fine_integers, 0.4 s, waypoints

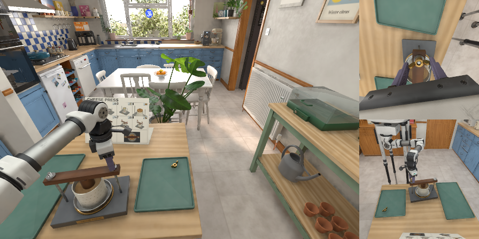R 647 329 229, 0 0 -100, -83 -56 0, 52. Base. Camera 259 12 691, 84 11 -53, 13 -99 0
64693,32853,22864,27737,-14672,-18,5240,0,0,0

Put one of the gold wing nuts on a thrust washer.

64625,32939,22870,27344,-15409,-29,6640,-2,-1,0
